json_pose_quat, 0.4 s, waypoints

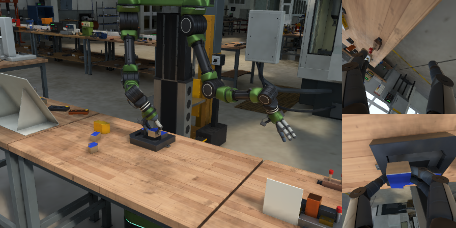R 416 167 986, -37 1 -93, -11 -99 4, 40, tips 0 -29 144, 12 29 146, -12 29 146. L 247 825 1026, 19 62 -77, -83 -32 -46, 126, tips 0 75 145, 12 -74 147, -12 -74 147. Base. Camera 1803 992 1621, -84 -44 -32, -47 88 2
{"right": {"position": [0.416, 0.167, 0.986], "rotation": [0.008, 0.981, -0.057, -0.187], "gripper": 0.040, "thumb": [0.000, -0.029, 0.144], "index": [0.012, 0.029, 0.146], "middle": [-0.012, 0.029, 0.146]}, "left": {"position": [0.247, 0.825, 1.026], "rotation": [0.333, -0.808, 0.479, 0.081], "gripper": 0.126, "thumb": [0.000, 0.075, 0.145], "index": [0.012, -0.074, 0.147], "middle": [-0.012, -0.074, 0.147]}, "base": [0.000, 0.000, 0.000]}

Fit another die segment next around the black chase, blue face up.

{"right": {"position": [0.416, 0.166, 0.971], "gripper": 0.026, "thumb": [0.000, -0.001, 0.134], "index": [0.012, 0.007, 0.139], "middle": [-0.012, 0.006, 0.140]}, "base": [-0.001, 0.000, 0.000]}
